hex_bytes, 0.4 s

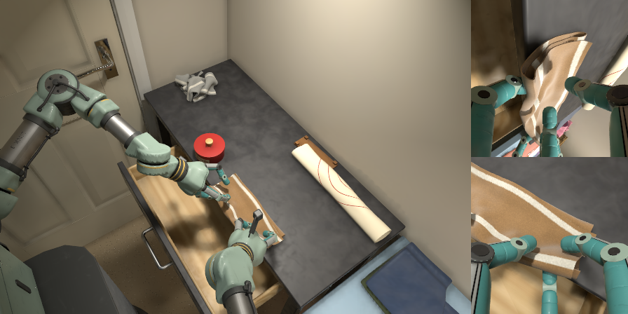R 70 856 390, 31 71 64, 62 36 -69, 31, tips 0 -25 145, 20 11 144, -20 12 144. L -24 855 524, 70 71 5, 30 -36 88, 38, tips 0 28 146, 23 -13 146, -23 -13 146. Base. Camera 1732, 1 80 60, 100 -2 0

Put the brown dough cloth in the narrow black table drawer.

83882183C800800800CC28008208047FE7FE80F8047FA80D80584A83F800800800CCA80080980D81B7ED80E7EE7EE80E800800800
